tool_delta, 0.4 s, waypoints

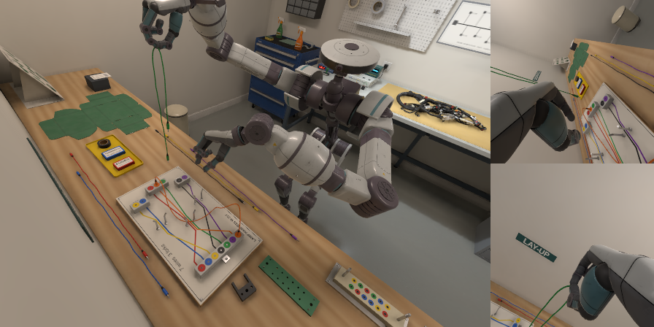R -240 213 705, -28 91 -30, -62 -41 -67, 0, tips 24 50 134, 28 64 135, 9 55 78. L -93 547 586, -48 80 -37, 73 12 -67, 10, tips 22 -36 153, 23 -80 155, 9 -54 93. Base. Camera 777, 7 67 74, 99 -11 0

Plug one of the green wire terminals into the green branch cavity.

R522551523498500500501t504521486i505480486m500500500 L500382514501499501500t499500500i500500500m500500500 B500500500
